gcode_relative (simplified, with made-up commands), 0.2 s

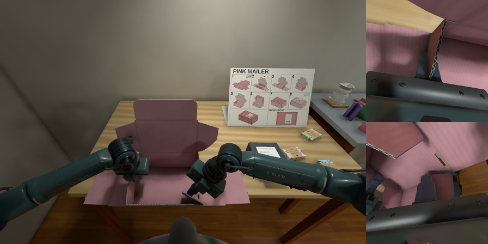R 375 -27 41, -3 47 -88, -48 -78 -40, 0. L 451 172 17, 22 -1 -97, -3 -100 0, 3. Base. Head 0 40. Camera 112 0 575, 77 0 -64, 0 -100 0

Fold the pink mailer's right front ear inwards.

T1 G91 G1 X-14.1 Y12.2 Z-3.4 A0.0 B0.0 C0.0 S0.3
T2 G91 G1 X0.0 Y0.0 Z0.0 A0.0 B0.0 C0.0 S0.0
